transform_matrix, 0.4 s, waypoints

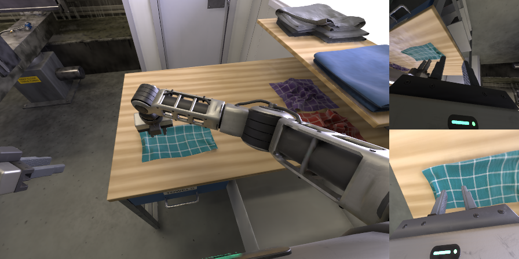R 497 66 868, 23 2 -97, 9 -100 0, 35. L 355 321 966, 48 -31 -82, 55 84 0, 40. Base. Head -9 52. Camera 115 -11 1349, 61 -9 -78, -15 -99 0
right matrix: 0.968 0.087 0.234 0.497 0.084 -0.996 0.024 0.066 0.235 -0.004 -0.972 0.868; gripper: 0.035
left matrix: -0.682 0.549 0.483 0.355 0.451 0.836 -0.313 0.321 -0.576 0.004 -0.818 0.966; gripper: 0.040
base: 0.000 0.000 0.000
head: -0.152 0.902

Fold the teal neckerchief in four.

right matrix: 0.999 0.031 0.029 0.500 0.031 -1.000 -0.001 -0.100 0.028 0.002 -1.000 0.855
left matrix: -0.683 0.549 0.483 0.355 0.451 0.836 -0.313 0.320 -0.575 0.004 -0.818 0.966
head: -0.153 0.902
